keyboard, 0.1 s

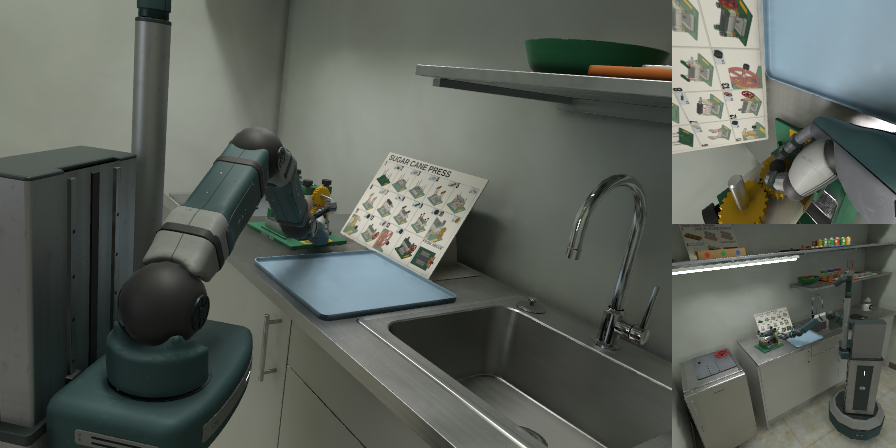R 4 369 1499, 2 -31 95, 35 89 28, 8, tips 20 30 124, 21 61 126, 6 45 63. Base. Camera 1371, 3 25 97, 99 -12 0

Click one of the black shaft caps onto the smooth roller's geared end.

> d2 s2 x8
